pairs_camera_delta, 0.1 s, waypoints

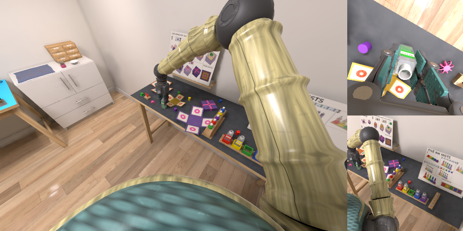R -75 -108 859, 0 68 73, -88 -34 32, 29. Camera 623, 0 -69 -73

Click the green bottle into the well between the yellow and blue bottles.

position x=-1 y=-16 z=-18 rotation rx=+0.0 ry=+0.3 rz=+0.3 grip=-29
